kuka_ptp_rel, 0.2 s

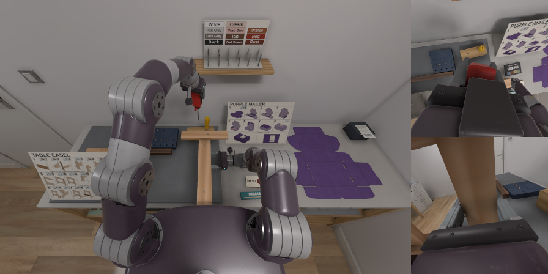R joints 6 77 58 24 -95 -92 -158, 441 -9 138, 2 100 0, 100 -2 0, 70. L joints -16 36 4 73 3 39 -6, 633 20 443, 46 -17 -87, -33 -94 0, 46. Torso joints 855. Base. Head -1 53. Camera 19 -2 922, 60 -1 -80, -2 -100 0

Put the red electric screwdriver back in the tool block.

R: PTP_REL {A1 0.01, A2 -0.05, A3 0.06, A4 0.03, A5 -0.01, A6 0.00, A7 -0.04}
R: GRIP(59.6)
L: PTP_REL {A1 1.12, A2 5.22, A3 1.02, A4 -3.17, A5 -0.90, A6 -3.58, A7 1.51}
L: GRIP(36.2)
